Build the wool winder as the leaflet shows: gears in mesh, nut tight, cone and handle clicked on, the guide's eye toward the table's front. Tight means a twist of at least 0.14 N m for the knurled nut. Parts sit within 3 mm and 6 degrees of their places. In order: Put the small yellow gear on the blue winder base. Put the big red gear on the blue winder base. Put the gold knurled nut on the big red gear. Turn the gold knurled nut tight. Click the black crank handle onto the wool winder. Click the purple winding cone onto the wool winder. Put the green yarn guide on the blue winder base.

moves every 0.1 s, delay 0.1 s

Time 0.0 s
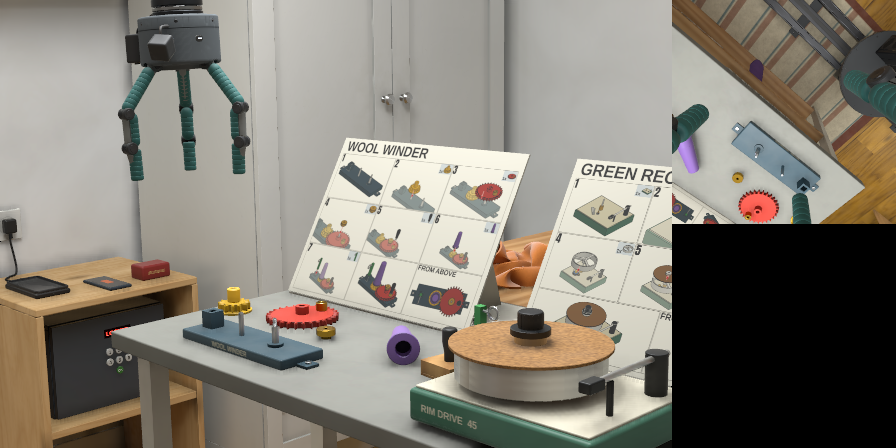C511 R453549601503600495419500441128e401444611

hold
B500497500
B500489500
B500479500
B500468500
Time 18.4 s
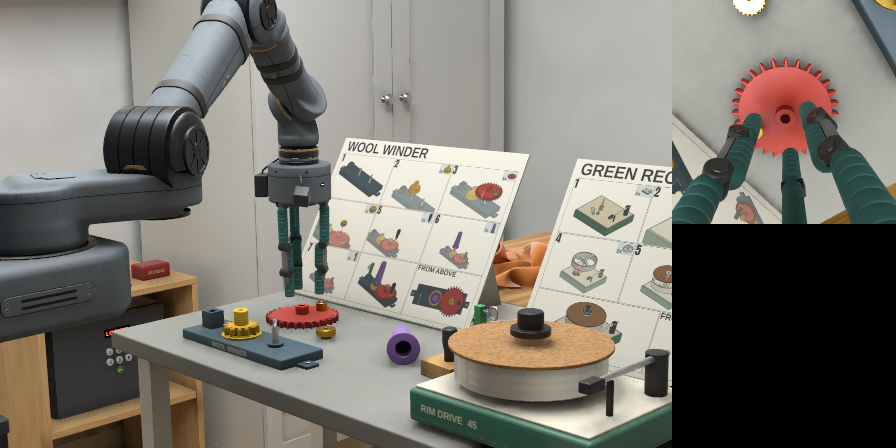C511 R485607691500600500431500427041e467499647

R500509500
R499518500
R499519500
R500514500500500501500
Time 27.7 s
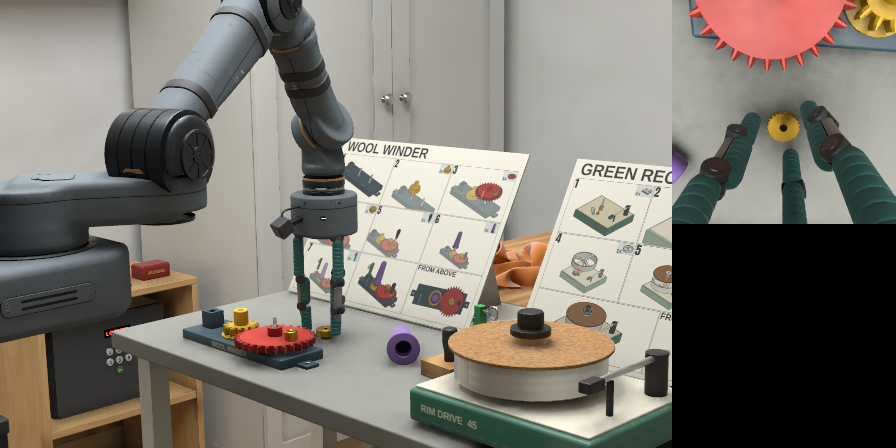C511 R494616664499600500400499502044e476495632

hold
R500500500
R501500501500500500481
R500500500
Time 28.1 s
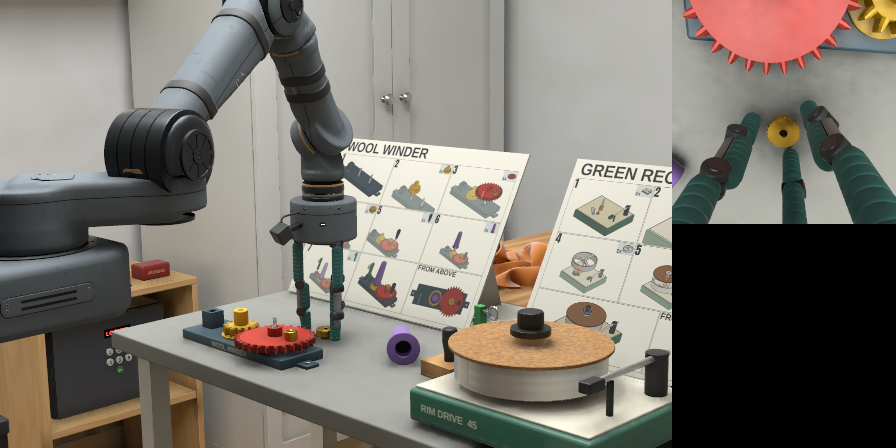C511 R494617664500600500400500502043e476497633

hold
hold
hold
hold
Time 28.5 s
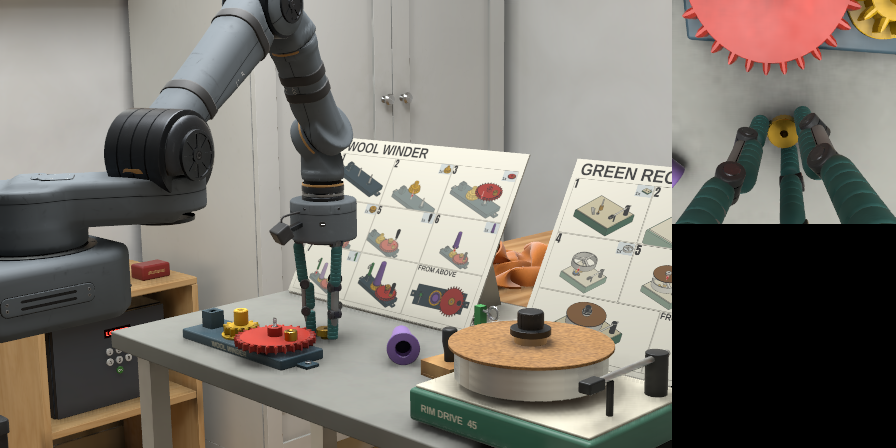C511 R494617663500600500400500502028e476496633

R500500500500500500495
hold
hold
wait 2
R500490499
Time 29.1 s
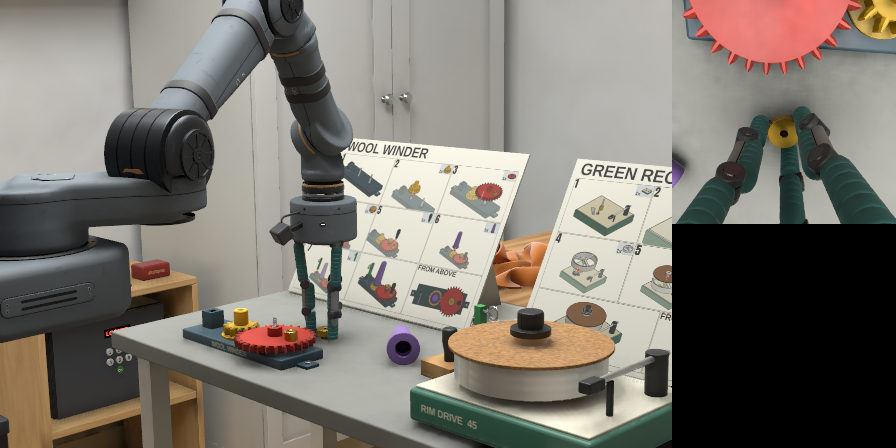C511 R494617663500600500400500502028e476496633

R497481497500498500500
R490477489500492500500
R483478481500486500500
R480479477500484500500
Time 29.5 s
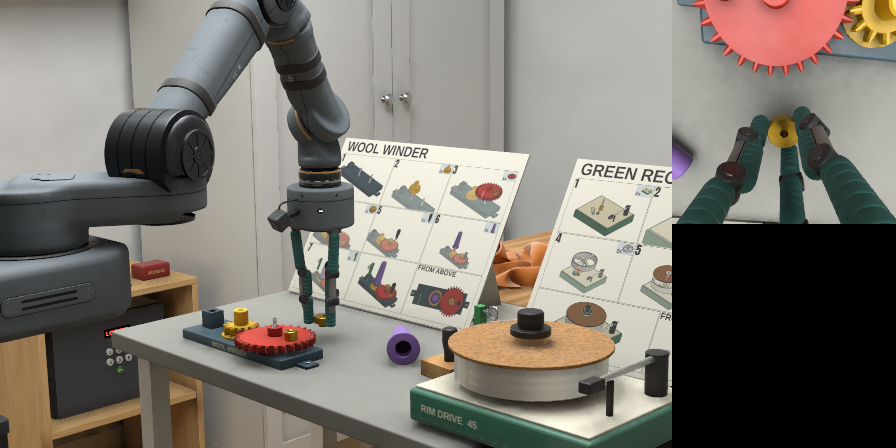C511 R492611662500600500400500497028e474491629

R480481476500484500500
R480482476499484501500
R479481476499483501500
R479482476499483501500
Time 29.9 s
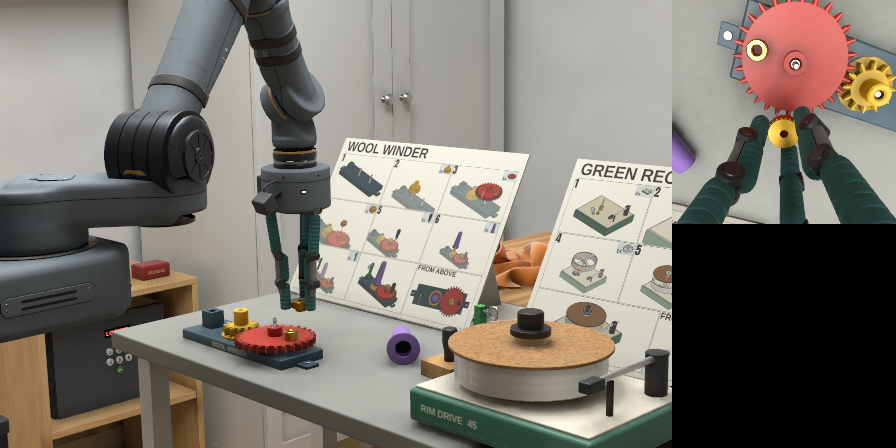C511 R484602651501600501404501473028e467482618

R481486478499485501500
R487499485499490501500
R493510492499495501500
R498510498499498500500
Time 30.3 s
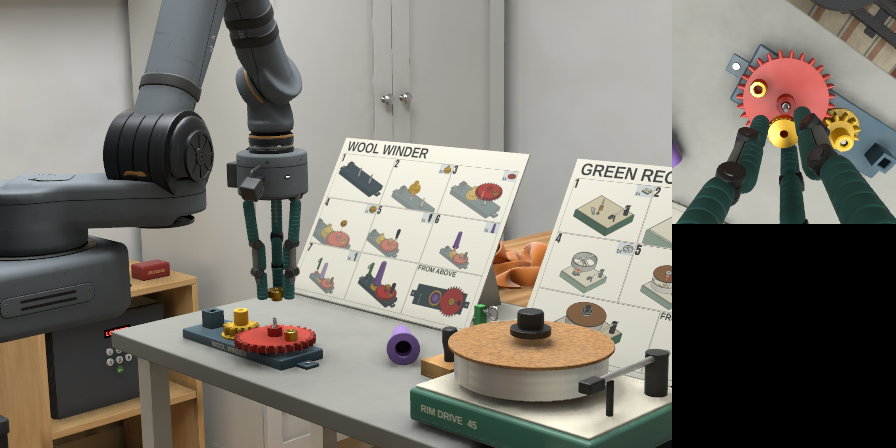C511 R477597642500600501412500453028e462476610

hold
hold
hold
R500502500
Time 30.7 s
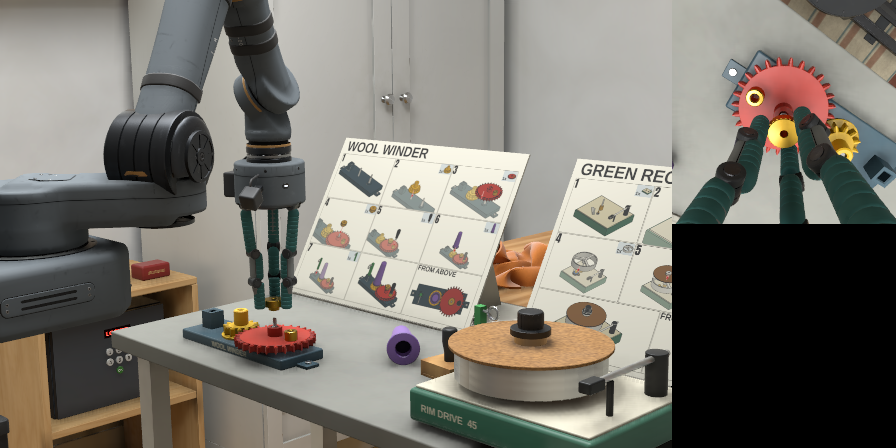C511 R476600642500600500412500452028e462477611

R500505500
R500506500
R500505500501500500500
R500505500
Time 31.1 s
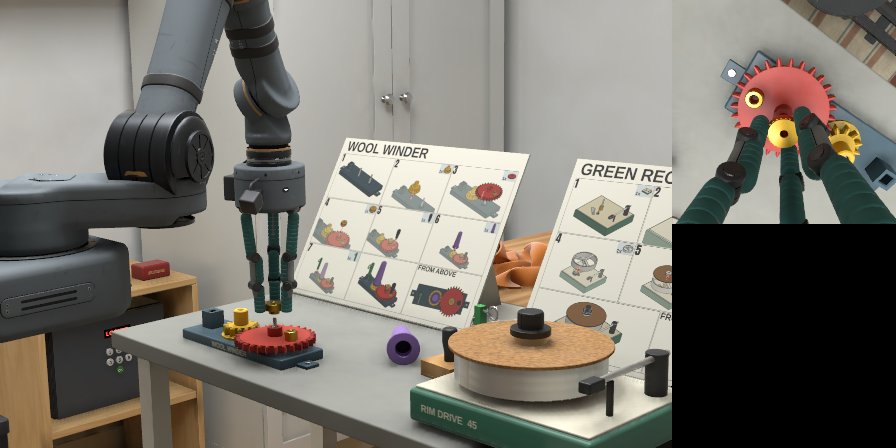C511 R476602642500600500412500452028e463478613

R500506500
R500506500
R500506500
R500504500
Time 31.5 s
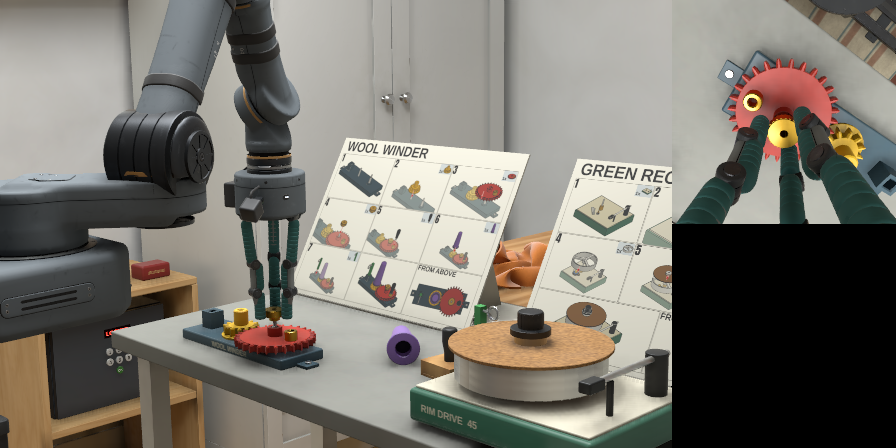C511 R476604642500600501412500452028e463479614

Re500502497
hold
hold
hold
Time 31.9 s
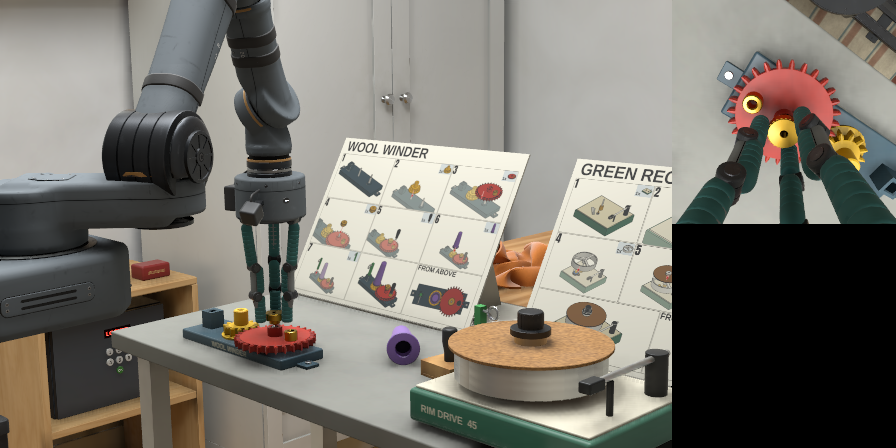C511 R476605642500600501412500452028e464480614

R500501500500521500500
R500501500500543500500
R500501500500552501500
R500501500500552501500
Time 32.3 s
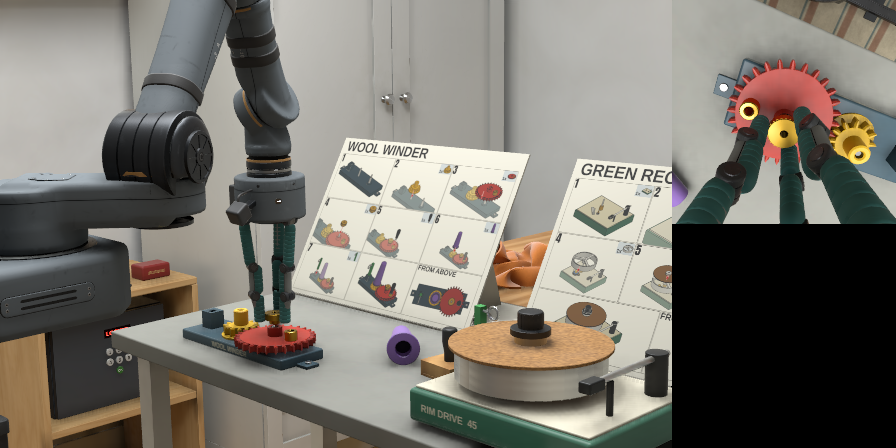C511 R476605642500600501400500490028e464480614

R500501500500552500500
R500501500500552500500
R500501500500553501500
R500501500500553501500
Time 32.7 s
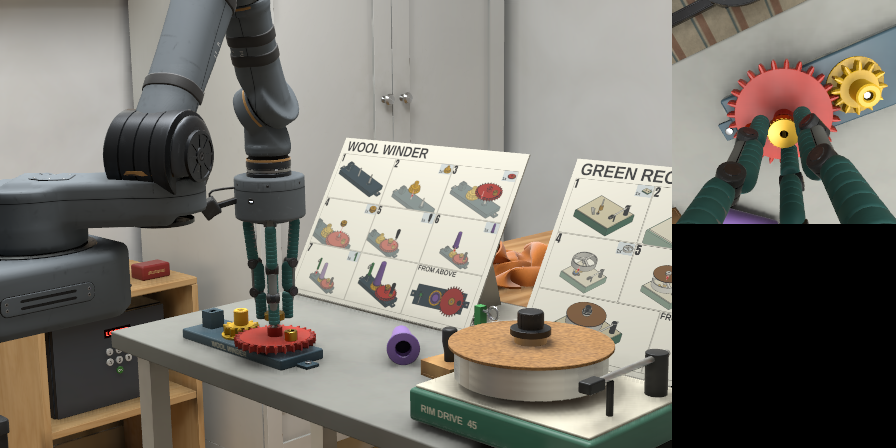C511 R476605642501600501417500555028e464480615

R500501500500552500500
R500501500500552500500
R500501500500553501500
R500501500500553501500e501501499
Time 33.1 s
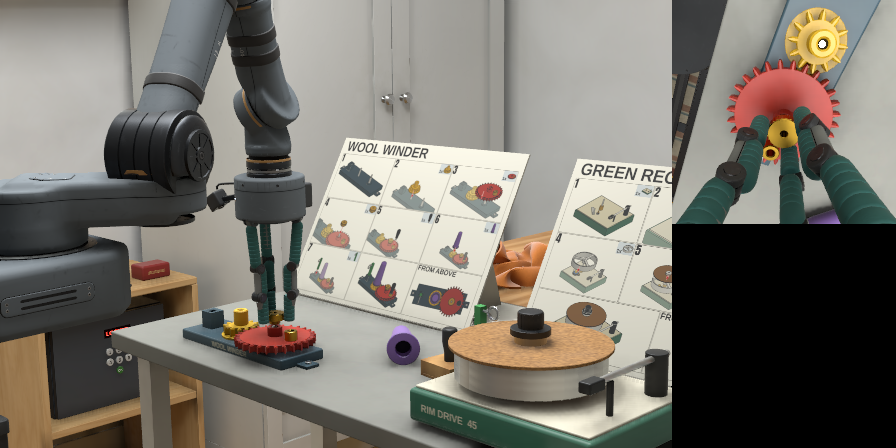C511 R476605642500600500479500598028e464479616

R500501500500552500500
R500501500500552500500
R500501500500552500500
R500501500500552500500
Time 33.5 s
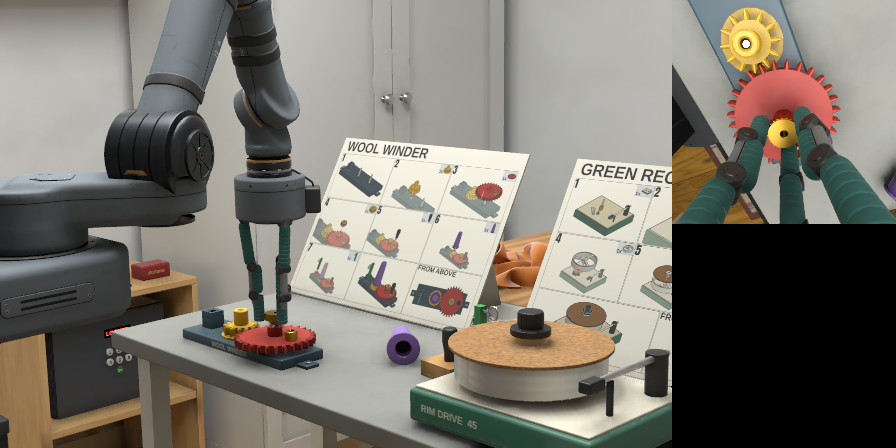C511 R476605642500600501554499584028e464479616

R500501500500553501500
R500501500500553501500
R500501500500552500500
R500501500500548500500
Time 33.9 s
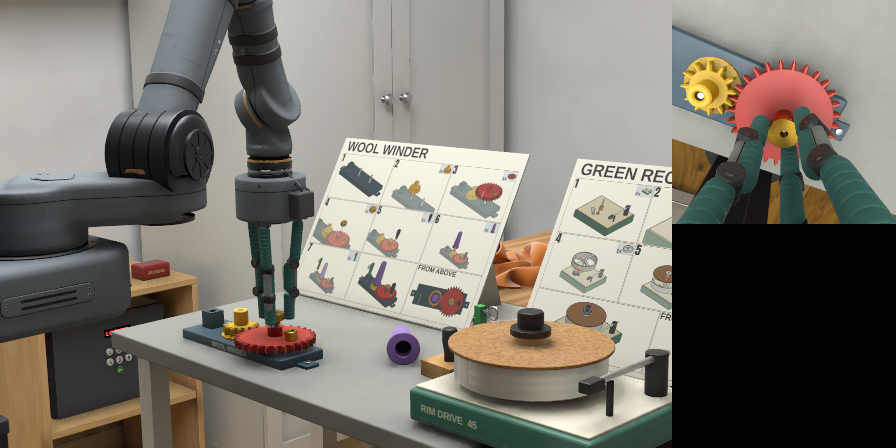C511 R476605642500600501598500521027e464479617

R500500500500530500500
R500500500500511500500
hold
hold
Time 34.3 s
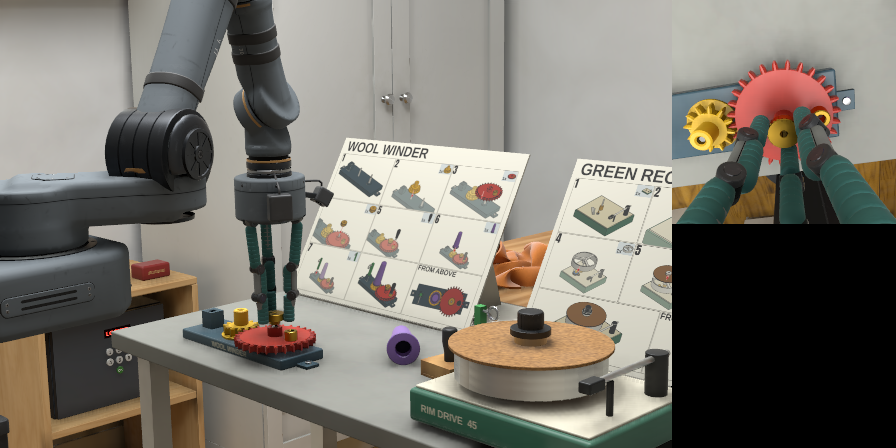C511 R476605642500600501597500475027e464478618

R500501500500500500510
hold
hold
R500500500
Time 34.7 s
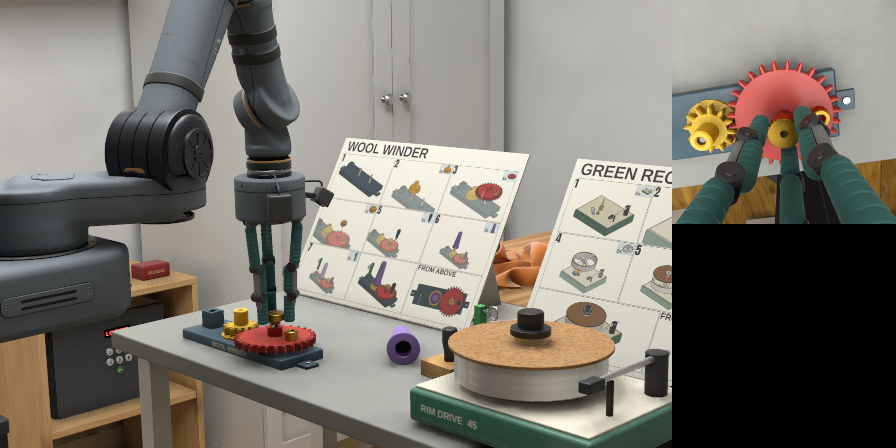C511 R476605642500600501597500475031e464478618

R500499500500496500500
R500499500500477500500
R500499500500457500500
R500499500500447500500
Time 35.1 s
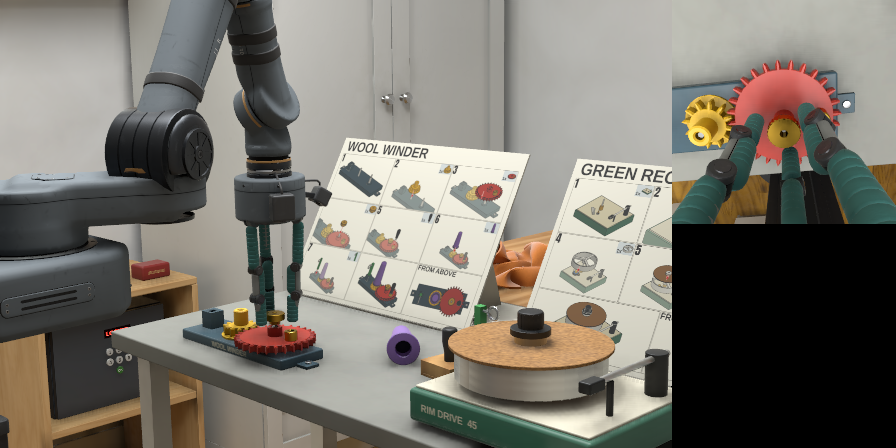C511 R476605642500600501599500489038e464478618

R500498500500445500500
R500499500500445500500
R500500501500445500500
R500500500500445500500
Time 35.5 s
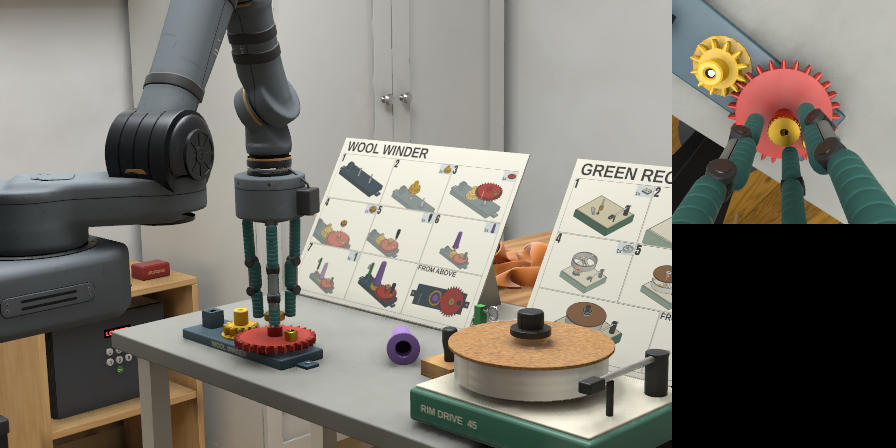C511 R476604642500600500577500564038e464478617

R500500500500445500500
R500500500500445500500e500503494
R500500500500445500500
R500500499501445500500
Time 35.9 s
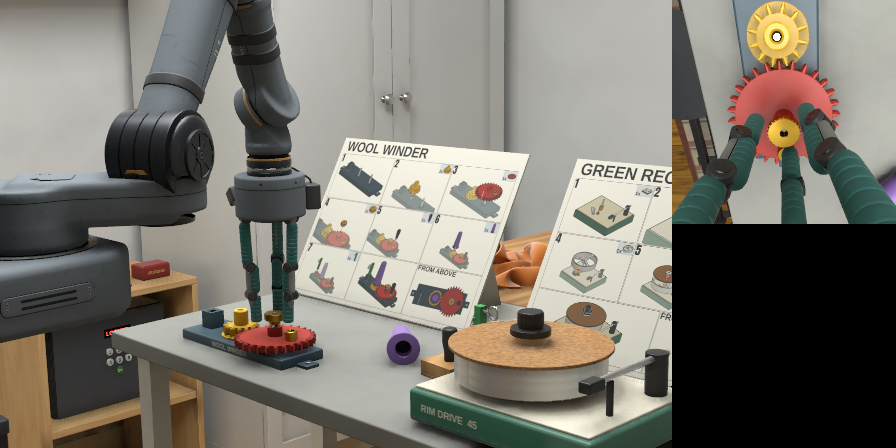C511 R476605642500600500495500600038e463479615

R500500500500446500500
R500500500500445500500
R500500500500445500500
R500500500500446500500
